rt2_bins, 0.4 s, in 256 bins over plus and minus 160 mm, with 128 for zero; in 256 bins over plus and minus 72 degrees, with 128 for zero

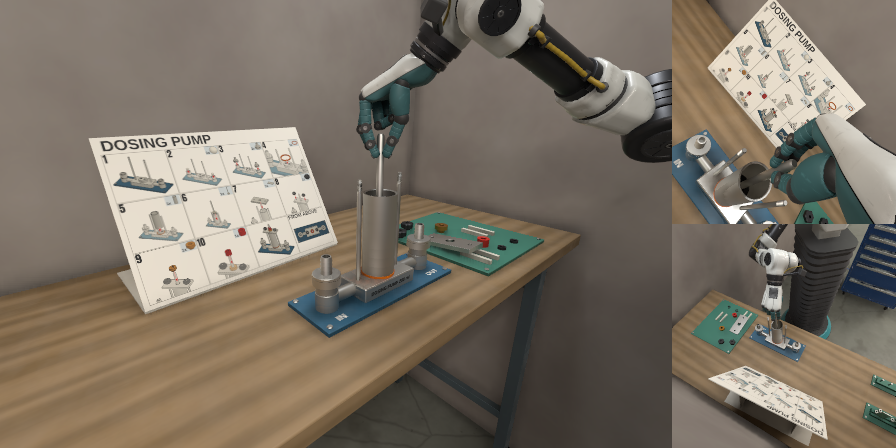R 467 -439 1069, 2 -1 -100, 92 -39 2, 2, tips 15 38 124, 24 54 126, 6 57 125, -10 42 56, -22 42 51. Base. Camera 476 112 1133, 11 -94 -33, -99 -11 -1

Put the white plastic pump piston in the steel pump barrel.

0 128 128 114 128 128 128 255 128 128 128 128 128 128 128 128 128 128 128 128 128 128 128 128 128 128
